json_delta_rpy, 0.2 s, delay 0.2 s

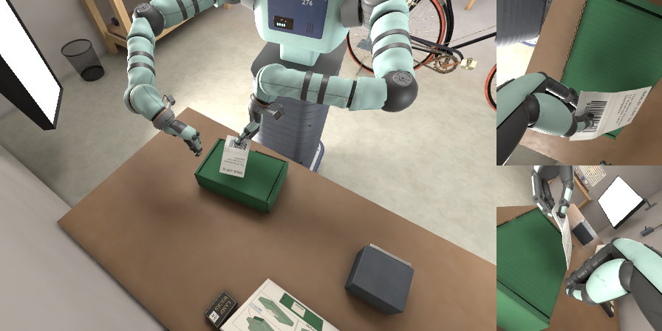R 580 -112 156, 8 26 -96, 6 96 27, 0, tips 11 34 104, 18 40 105, 3 41 105. L 506 -14 166, 80 -42 -43, 47 0 88, 0, tips 13 -36 104, 20 -43 105, 4 -44 106. Base. Camera 923 245 761, -49 -27 -83, -43 90 -5

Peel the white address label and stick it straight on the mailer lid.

{"left": {"position": {"x": 0.0, "y": 0.3, "z": 0.0}}}
